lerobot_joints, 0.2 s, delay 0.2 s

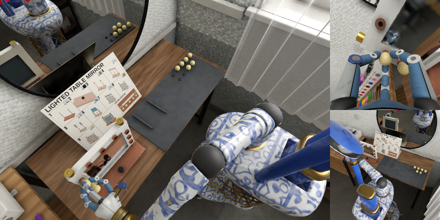R joints -72 70 8 57 -106 83 -55, 456 592 199, 100 0 1, 1 -4 -100, 25, tips 0 -19 146, 18 10 146, -18 11 146. Torso joints 469. Base. Camera 171 507 905, 30 -41 -86, -80 -60 0
{"j1.pos": -72.2, "j2.pos": 69.8, "j3.pos": 8.3, "j4.pos": 57.4, "j5.pos": -105.6, "j6.pos": 82.8, "j7.pos": -55.1, "grip.pos": 17, "thumb_x.pos": 0.0, "thumb_y.pos": -19.2, "thumb_z.pos": 146.0, "index_x.pos": 18.1, "index_y.pos": 10.2, "index_z.pos": 146.0, "middle_x.pos": -18.0, "middle_y.pos": 11.3, "middle_z.pos": 145.6, "t1.pos": 469.4, "forward.pos": 0.0, "left.pos": 0.0, "turn_left.pos": 0.0}

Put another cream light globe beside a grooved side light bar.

{"j1.pos": -72.0, "j2.pos": 69.9, "j3.pos": 8.5, "j4.pos": 57.0, "j5.pos": -105.4, "j6.pos": 82.5, "j7.pos": -53.2, "grip.pos": 7, "thumb_x.pos": 0.0, "thumb_y.pos": -14.3, "thumb_z.pos": 144.1, "index_x.pos": 11.3, "index_y.pos": 5.9, "index_z.pos": 143.0, "middle_x.pos": -11.8, "middle_y.pos": 7.2, "middle_z.pos": 143.4, "t1.pos": 469.4, "forward.pos": 0.0, "left.pos": 0.0, "turn_left.pos": 0.0}
